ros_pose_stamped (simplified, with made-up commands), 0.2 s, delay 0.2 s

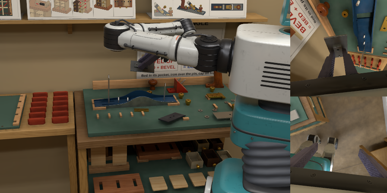R 269 -200 302, 0 0 -100, 0 -100 0, 128. L 378 532 181, 18 70 -69, -86 -23 -45, 24. Base. Camera -977 162 682, 88 23 -42, 27 -96 4
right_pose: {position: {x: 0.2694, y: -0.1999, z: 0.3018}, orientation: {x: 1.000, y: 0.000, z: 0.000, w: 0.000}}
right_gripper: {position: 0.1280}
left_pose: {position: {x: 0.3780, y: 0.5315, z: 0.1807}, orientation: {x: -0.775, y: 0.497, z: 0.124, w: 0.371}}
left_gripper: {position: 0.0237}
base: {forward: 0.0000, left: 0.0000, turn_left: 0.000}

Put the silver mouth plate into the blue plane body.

right_pose: {position: {x: 0.2694, y: -0.2000, z: 0.3018}, orientation: {x: 1.000, y: 0.000, z: 0.000, w: 0.000}}
left_pose: {position: {x: 0.3898, y: 0.4757, z: 0.1746}, orientation: {x: -0.804, y: 0.501, z: 0.199, w: 0.250}}
left_gripper: {position: 0.0000}
base: {forward: -0.0002, left: -0.0001, turn_left: 0.000}
